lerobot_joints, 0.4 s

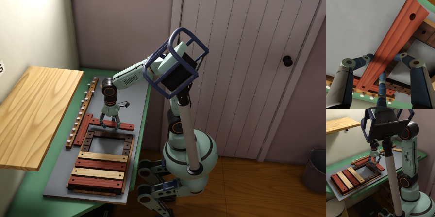R joints -4 -12 119 -2 60 -74, 342 17 73, 0 -1 -100, 19 98 -1, 54, tips 0 -27 148, 31 24 148, -30 24 148. Torso joints 56. Base. Camera 182 1256 1262, -7 -76 -65, -100 3 6
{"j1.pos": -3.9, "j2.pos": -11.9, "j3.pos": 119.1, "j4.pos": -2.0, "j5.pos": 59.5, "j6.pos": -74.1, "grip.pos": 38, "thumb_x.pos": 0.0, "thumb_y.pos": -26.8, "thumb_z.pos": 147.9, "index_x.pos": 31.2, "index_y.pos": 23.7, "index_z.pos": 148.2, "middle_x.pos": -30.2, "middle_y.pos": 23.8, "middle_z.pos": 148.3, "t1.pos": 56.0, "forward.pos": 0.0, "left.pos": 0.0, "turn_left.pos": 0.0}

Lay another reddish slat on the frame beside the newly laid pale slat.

{"j1.pos": -19.7, "j2.pos": -7.7, "j3.pos": 113.9, "j4.pos": -5.2, "j5.pos": 61.3, "j6.pos": -60.9, "grip.pos": 27, "thumb_x.pos": 0.0, "thumb_y.pos": -10.3, "thumb_z.pos": 141.7, "index_x.pos": 26.4, "index_y.pos": 15.0, "index_z.pos": 146.9, "middle_x.pos": -24.7, "middle_y.pos": 13.7, "middle_z.pos": 146.3, "t1.pos": 56.0, "forward.pos": -0.2, "left.pos": 0.0, "turn_left.pos": 0.0}
